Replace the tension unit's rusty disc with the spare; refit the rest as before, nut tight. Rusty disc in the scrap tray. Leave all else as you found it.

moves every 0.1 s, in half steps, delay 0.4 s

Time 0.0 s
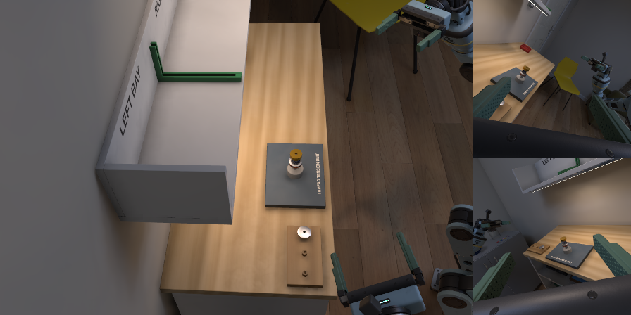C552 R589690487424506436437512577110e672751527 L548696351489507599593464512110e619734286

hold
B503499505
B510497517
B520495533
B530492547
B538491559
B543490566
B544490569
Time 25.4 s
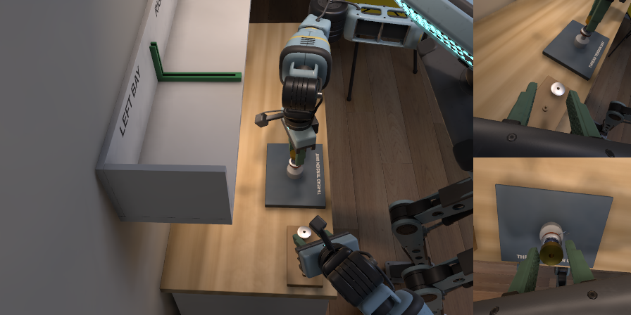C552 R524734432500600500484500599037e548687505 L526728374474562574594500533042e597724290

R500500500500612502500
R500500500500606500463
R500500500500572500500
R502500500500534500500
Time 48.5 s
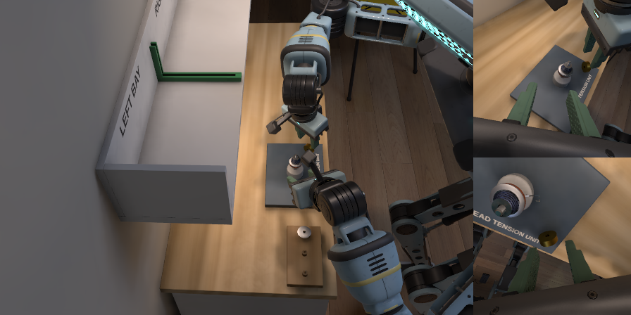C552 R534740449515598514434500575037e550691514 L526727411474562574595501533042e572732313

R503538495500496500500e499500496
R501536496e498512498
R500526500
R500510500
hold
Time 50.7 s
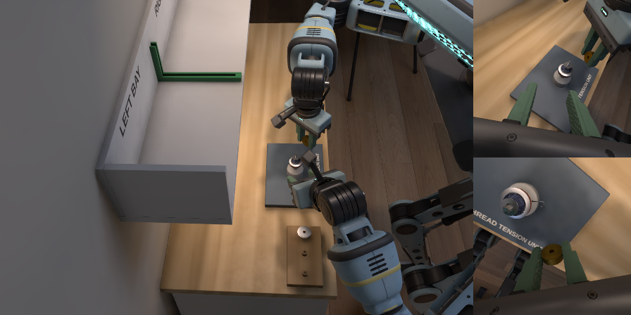C552 R532740448502600500431501572027e553688520 L526727411474562574595501533042e572732313

R494496501472496526500
R494496501472496525500
R494498499472496525500
R494498499472496526500
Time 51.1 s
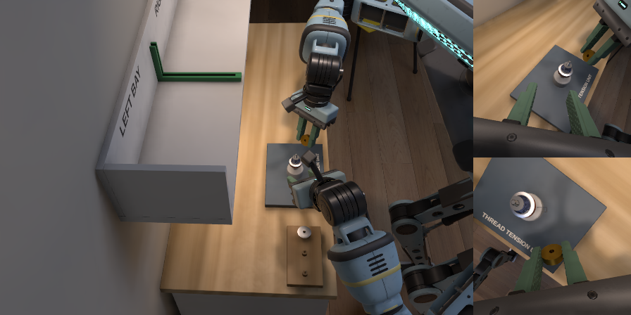C552 R531739448483596479429502570027e559691532 L526727411474562574595501533042e572732313

R494498501470496526500
R496500501470496524500e551524540
R496500501472496525500
R496500499472496526500
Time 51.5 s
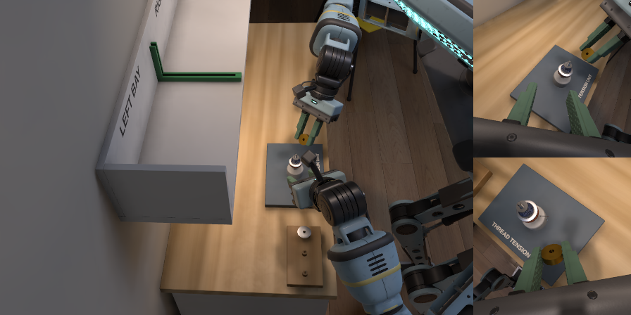C552 R530738448465585460426502567027e568696543 L526727411474562574595501533042e572732313

R494504501472496526500
R492508500474498523500
R488524499485498513500
R484538498
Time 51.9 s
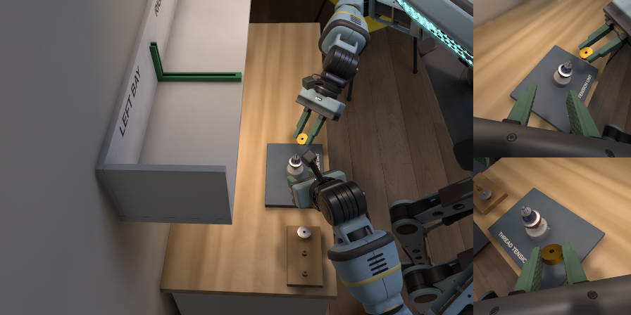C552 R528738448452566442424501565027e579702552 L526727411474562574595501533042e572732313

R488538499
R496526501
R500514500
R500508500500500500513
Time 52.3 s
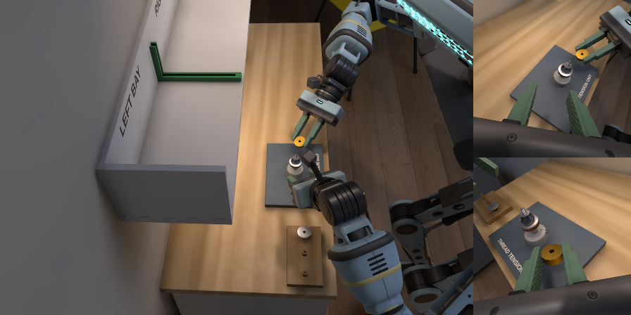C552 R526742448445550433422500563027e587709556 L526727411474562574595501533042e572732313

R500504500
hold
hold
hold
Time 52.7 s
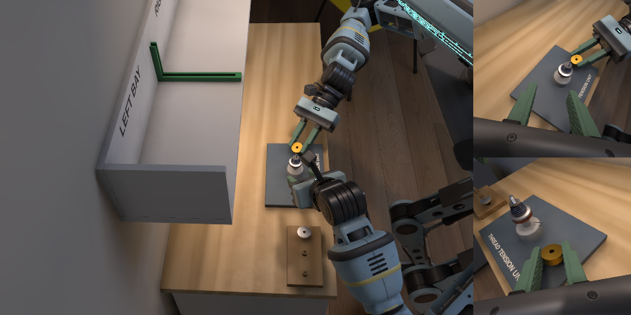C552 R525747448445550433422500563027e587713555 L526727411474562574595501533042e572732313

hold
R500482500e496486501
R502464502500500500503e495472505 L500500502
R511450506505494497500 L500498516
R522442513510484494500 L500498535
R529442519512478492500 L500498557
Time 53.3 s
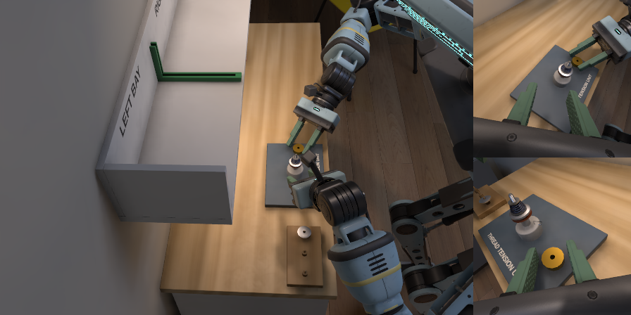C552 R525747448445550433422500563040e587713555 L526727411474562574595501533042e572732313

R535448520514476491500 L499498569500500498500
R529460517512480492500 L498496563
R520472511508486493500 L498498545500498500500
R511486505 L499500522
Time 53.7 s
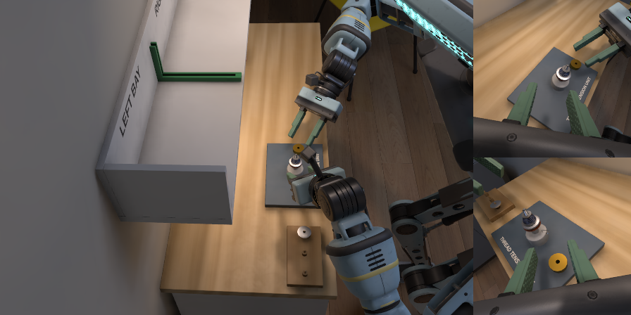C552 R528737450450553432419500559043e587704557 L526727415474562574595501533042e570732315

hold
R500500498500498500500
hold
hold
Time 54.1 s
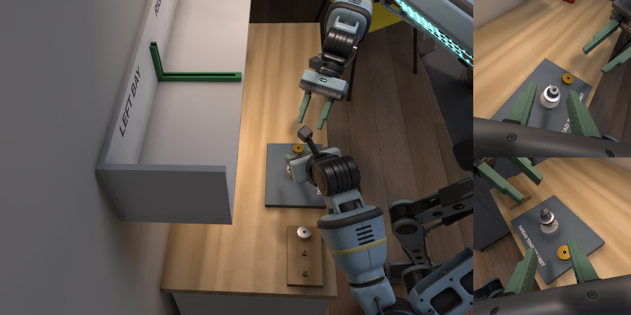C552 R534728453463561430412500547043e590695560 L525727428474562574594500533042e564733326

L499522512
L496544526
L495556530
L497552524
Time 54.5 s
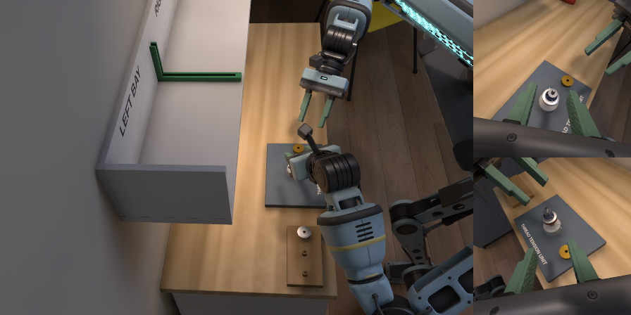C552 R534727453464562430411500545043e590695560 L525727428474562574594500533042e563733327

L499534512
L501514504
L500504500
hold
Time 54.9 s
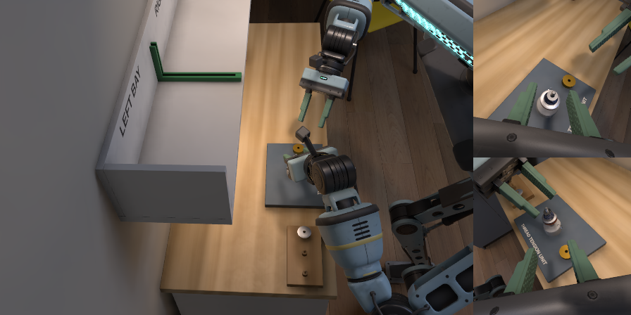C552 R534727453464562430411500546043e590695560 L525734433474562574594500533042e565737330

hold
L500498500500500500481
hold
hold
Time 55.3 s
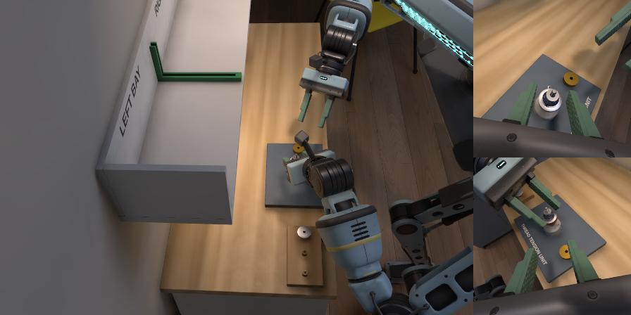C552 R534727453464562430411500546043e590695560 L525739434474562574594500533042e566739330

L500500500
hold
hold
L500482500
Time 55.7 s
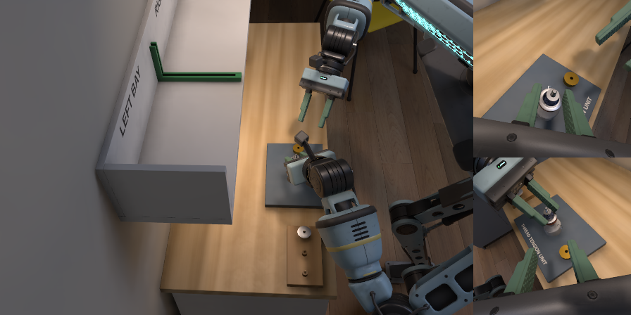C552 R534727453464562430411500546043e590695560 L525739434474562574594500533029e566739330

L502462500
L502450500
L501450496
L501460476
L500474453
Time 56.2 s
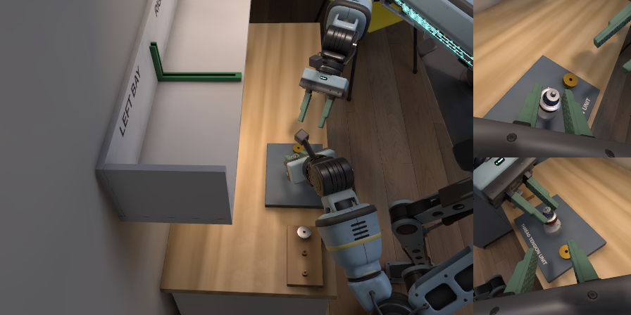C552 R534727453464562430411500546043e590695560 L525736434474562574594500533028e566739331

R500500500 L500492436
L499506428
L500512426
L502512427
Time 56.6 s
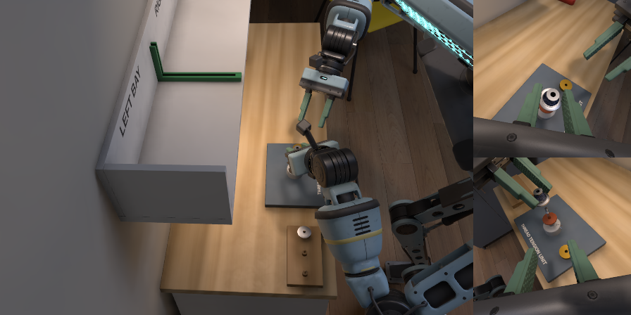C552 R534727453464562430411500546043e590695560 L525727431474562574594500533028e562734330

L500510426
L500510426
L500512426
L500512426
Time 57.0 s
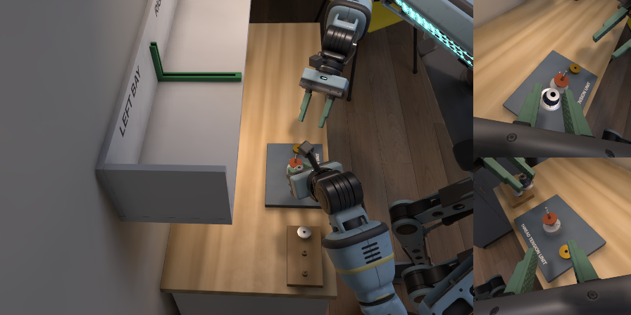C552 R534727453464562430411500546043e590695560 L525728415474562574594500533028e569733318

L500510426
L500510426
L502510427498502500500
R498500498 L502510427
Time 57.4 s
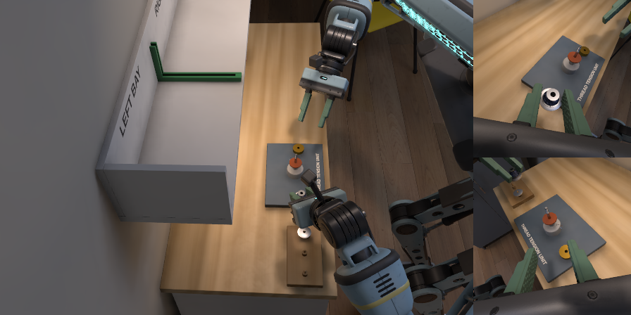C552 R534727453464562430411500546043e590695560 L525730399474562574594500533028e579732306

R491500484 L500512426
R483500466 L499514428
R470498442e436500457 L501522433
R463498428e425498449 L501532441
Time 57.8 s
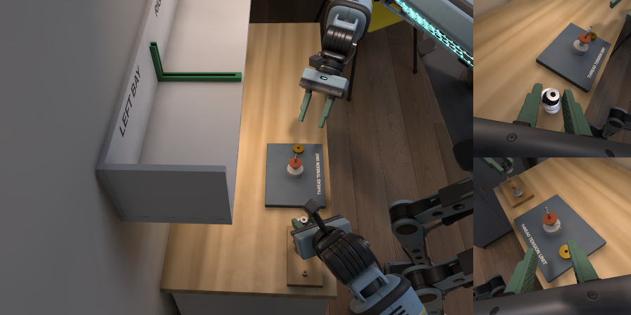C552 R534727453464562430411500546043e590695560 L525732383474562574594500533028e590728296

R469498436 L499544459e532492485
R477498456 L500546482
R488496479 L499528494
R497500493
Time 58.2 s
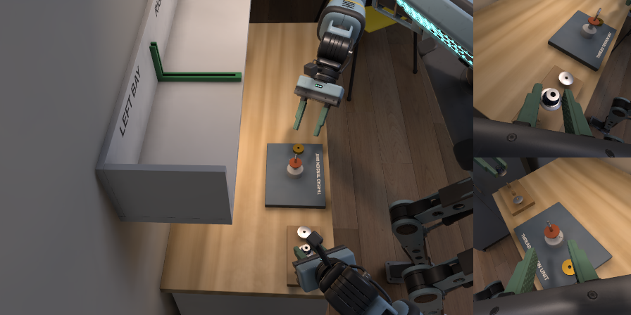C552 R529727444464562430411500545043e582695555 L525736368474562574594500533028e600724289

hold
hold
L500508500
L500516500
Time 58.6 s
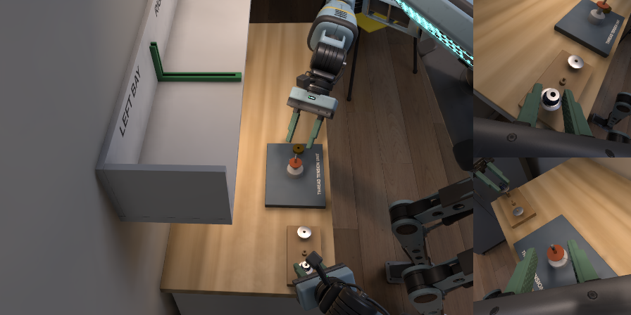C552 R525726436464562430411500545043e571695547 L525743364474562574594500533028e605724287

L500520502
L500518500
L500510500
hold
hold
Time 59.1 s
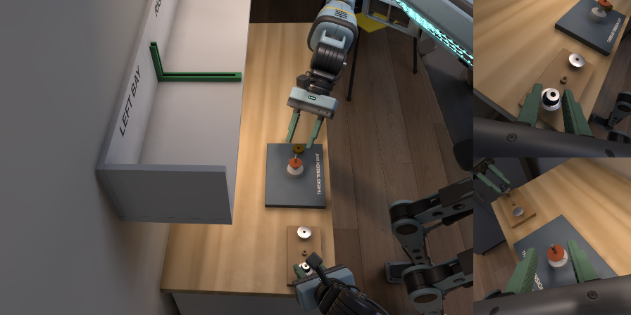C552 R525726436464562430411500546043e571695547 L525745364474562574594500533028e605724287

hold
L500502500
L500502500500500500514
hold
hold
